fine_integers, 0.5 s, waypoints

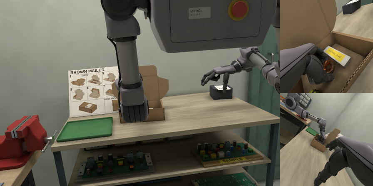R 459 -191 998, 6 41 -91, 14 90 41, 96, tips 15 -12 123, 26 106 124, 5 106 126, -11 40 66, -27 38 60. L 489 194 872, -6 -16 -99, -95 32 1, 42, tips 16 -16 124, 23 -74 125, 5 -73 124, -12 -43 56, -28 -40 51. Base. Camera -587 179 1268, 97 2 -25, 0 -100 -8
45910,-19087,99818,2391,30303,6525,9600,1531,-1227,12298,2593,10554,12440,500,10600,12573,-1131,4026,6650,-2704,3760,5969,48917,19427,87226,17478,-24334,1434,4213,1579,-1607,12421,2290,-7386,12540,500,-7255,12435,-1180,-4318,5575,-2781,-4046,5082,0,0,0

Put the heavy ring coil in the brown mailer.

45896,-19141,99865,2392,30308,6522,9600,1553,-1239,12311,2555,10553,12445,500,10620,12570,-1096,3960,6671,-2674,3708,5989,48821,19429,86726,17501,-24342,1443,4615,1580,-1328,12447,2292,-7505,12547,500,-7543,12504,-1161,-4231,5570,-2740,-3974,5139,10,-4,-2
